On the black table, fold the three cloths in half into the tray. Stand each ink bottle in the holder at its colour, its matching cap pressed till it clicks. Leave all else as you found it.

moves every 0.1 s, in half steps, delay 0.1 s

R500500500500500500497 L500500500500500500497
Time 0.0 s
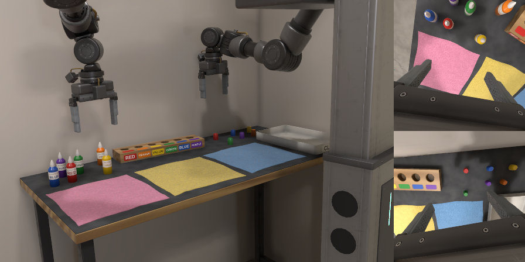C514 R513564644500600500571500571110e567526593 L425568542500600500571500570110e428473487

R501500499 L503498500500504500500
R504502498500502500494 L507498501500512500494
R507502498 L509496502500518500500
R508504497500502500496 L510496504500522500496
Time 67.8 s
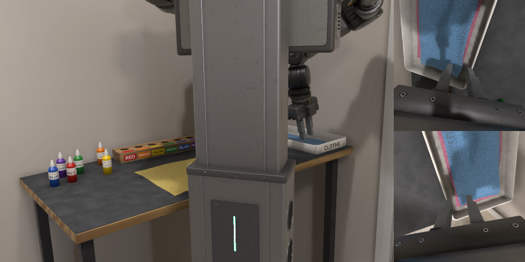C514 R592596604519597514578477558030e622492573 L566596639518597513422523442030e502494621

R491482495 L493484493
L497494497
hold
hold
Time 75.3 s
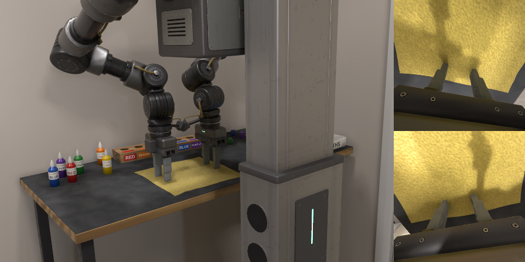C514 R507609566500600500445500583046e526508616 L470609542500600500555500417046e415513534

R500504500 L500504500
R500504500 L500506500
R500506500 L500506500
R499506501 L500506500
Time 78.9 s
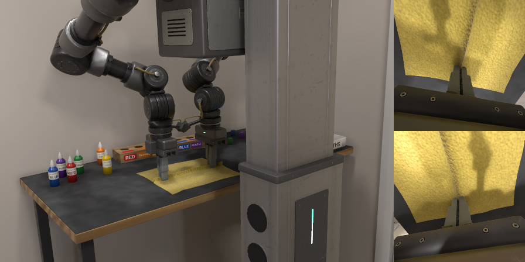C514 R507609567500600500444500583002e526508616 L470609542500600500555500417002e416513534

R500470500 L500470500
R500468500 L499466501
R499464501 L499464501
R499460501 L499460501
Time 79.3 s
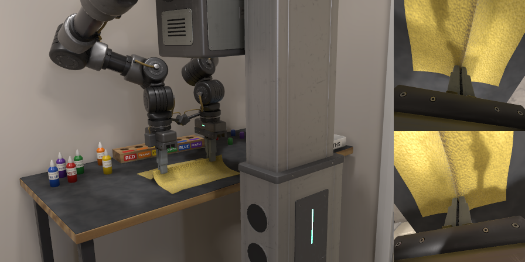C514 R507603567500600500444500583002e525504618 L470603542500600500555500417002e415509536

R499456504 L499458501
R499456504501500499500 L497456503e498450523
R496456504 L496456504e501438528
R495456506 L495456506e498442523
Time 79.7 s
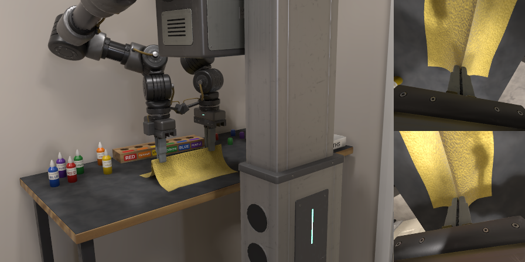C514 R506594567500600500444500583002e524497619 L470594543500600501556501417002e414502539

R495456509 L495456509
R492456512 L492456512
R491456513e496452507 L491456513
R488458516 L488458516
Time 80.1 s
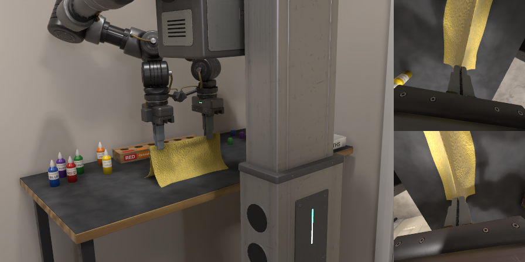C514 R505585569500600500444500583002e522489621 L469585544500600500555500417002e413492542

R486460515 L487460518
R487464518 L487462518e492448503
R487468518 L488466516e495440506
R487470518 L488470516e499448504
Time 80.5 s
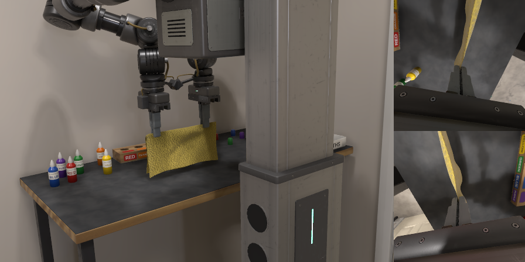C514 R503577572500600500444500583002e522480622 L466577548500600500556500417002e411482543

R489472517 L489474515
R491478513 L491478513499498499500
R492482509 L492482512
R493488507 L492488509500500500500
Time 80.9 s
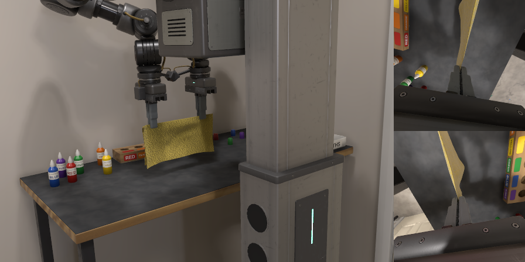C514 R500571576500600500444500583002e524474624 L464571551500600500556500417002e411474543

L496494504
R499498501
hold
hold
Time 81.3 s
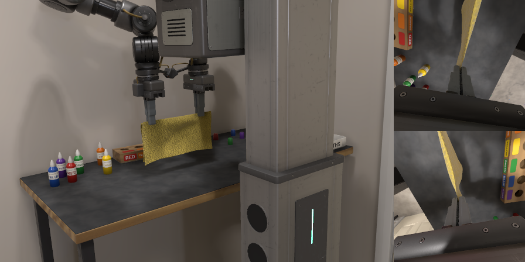C514 R499569577500600500444500583002e524473624 L463569552500600500556500417002e410473542

hold
hold
hold
hold
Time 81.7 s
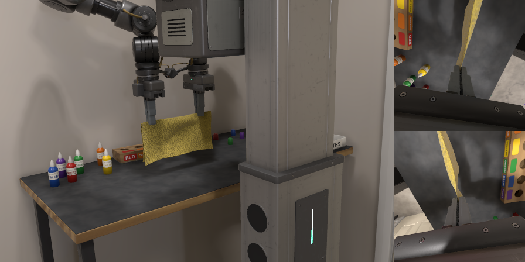C514 R499569577500600500444500583002e524473624 L463569552500600500556500417002e410473542

hold
hold
hold
hold
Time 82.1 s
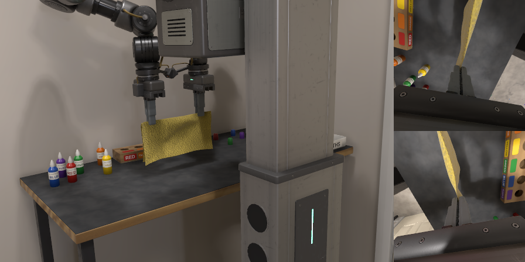C514 R499569577500600500444500583002e524473624 L463569552500600500556500417002e410473542

hold
hold
hold
hold
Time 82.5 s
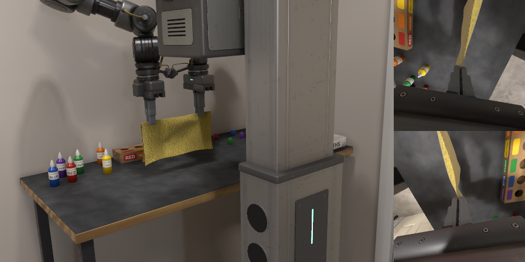C514 R499569577500600500444500583002e524473624 L463569552500600500556500417002e410473542

B500500496
B500500488
B500500477
R504500501 B500500468
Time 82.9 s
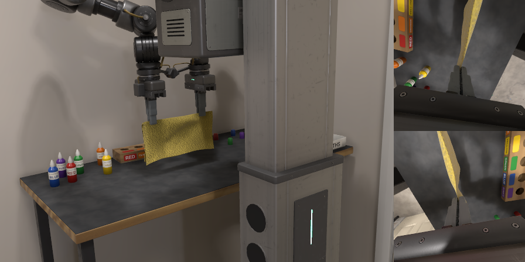C514 R501569577500600500446500584002e526473624 L464569554500600500554500416002e411473544

B500500458
B500500450
R501500501500502500500 L503500500 B500500441
B500500436
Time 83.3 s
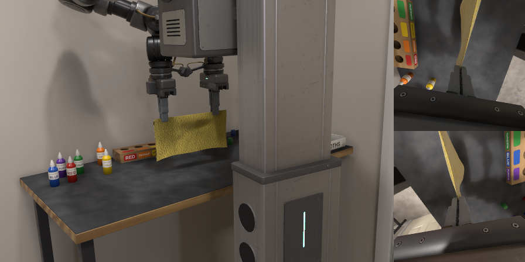C514 R513569581500600500458500591002e543473624 L473569562500600500542500409002e418473558

B500500431
B500500426
B500500422
B500500420
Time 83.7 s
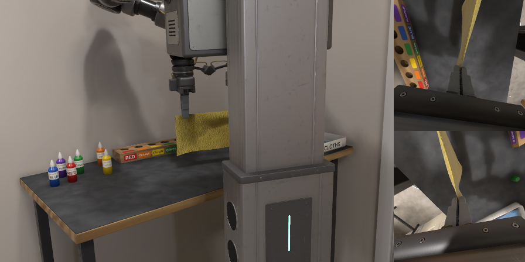C514 R533569583500600500479500598002e570473619 L490570573500600500521500402002e435473581

B500500420
R501498499 L500498500 B500500420
B500500424
B500500427
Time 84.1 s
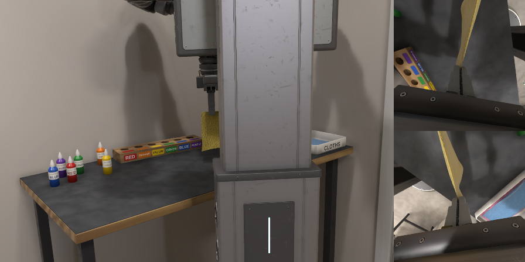C514 R555569580500600500504500600002e600473606 L511569581500600500497500400002e459473602

B500500431
R499500499 B500500436
B500500444
B500500453
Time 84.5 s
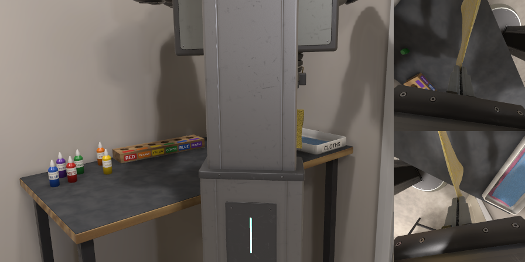C514 R573569573500600500524500597002e623473589 L530569584500600500477500403002e484473615

L497500500 B500500461
B500500471
R499500501 B500500479
R499500501 L497500500 B500500489
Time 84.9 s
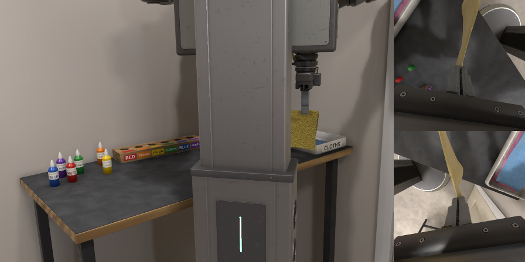C514 R582569568500600500534500594002e634473577 L540569583500600500466500406002e500473620

R497500500 L497500500
hold
hold
hold
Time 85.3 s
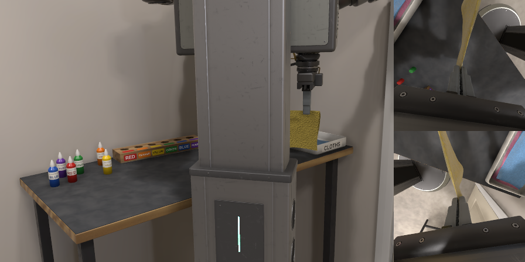C514 R582569568500600500536500593002e635473575 L541569583500600500465500406002e502473620

hold
hold
hold
R499500504500502500500 L500500508500502500500
